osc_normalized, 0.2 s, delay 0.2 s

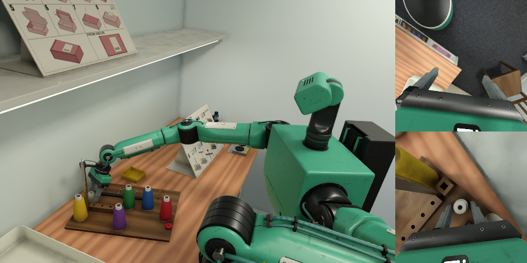R 854 -267 28, 31 26 -91, 65 -76 0, 45. L 433 489 385, 0 0 -100, 0 100 0, 110. Base. Camera 516 779 881, -9 -90 -43, -99 6 8

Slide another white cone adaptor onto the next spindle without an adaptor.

[0.000, 0.001, 0.002, 0.000, 0.000, 0.000, 0.59, 0.000, 0.000, 0.000, 0.000, 0.000, 0.000, -1.00, 0.000, 0.000, 0.000]
